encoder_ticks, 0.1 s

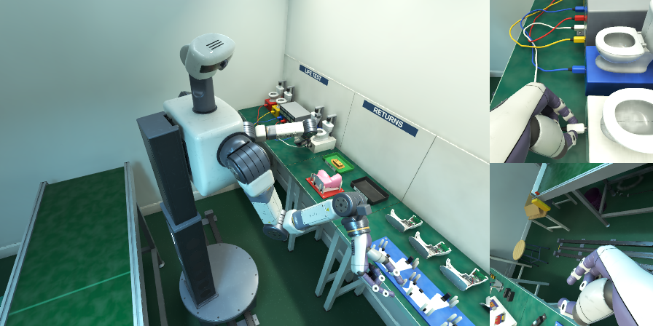R joints 16 3 55 132 -55 -90 128, 209 -652 252, 27 -92 -28, -88 -12 -46, 12, tips 15 28 124, 15 66 125, 6 43 74, -10 41 66, -22 39 59. L joints 48 -2 -38 56 -8 -95 141, 699 121 44, 51 -12 -85, 17 -96 24, 0, tips 8 -39 122, 16 -58 126, 7 -45 62, -10 -43 56, -22 -42 51. Torso joints 723. Base. Camera -254 -710 894, 42 66 -63, 84 -55 -2
2230,2082,2670,3544,1427,1026,3501,12,15,28,124,15,66,125,6,43,74,-10,41,66,-22,39,59,2593,2029,1613,2683,1956,963,3654,0,8,-39,122,16,-58,126,7,-45,62,-10,-43,56,-22,-42,51,723,0,0,2048

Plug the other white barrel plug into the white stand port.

2231,2082,2669,3540,1426,1027,3503,12,15,28,124,15,66,125,6,43,74,-10,41,65,-21,39,60,2612,2015,1609,2642,1960,978,3665,0,19,-68,108,23,-23,106,7,-45,62,-10,-43,56,-22,-42,51,723,0,0,2048
